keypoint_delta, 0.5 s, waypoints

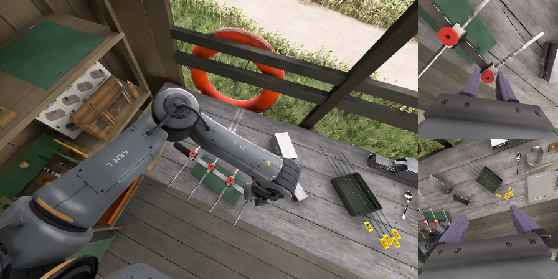R 633 311 72, 0 100 2, 87 1 -49, 94. L 169 674 86, 0 100 0, 100 0 7, 36. Base. Camera 799, 0 90 44, 100 0 0

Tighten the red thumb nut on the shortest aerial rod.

R500500500 L500500499459500530541500471
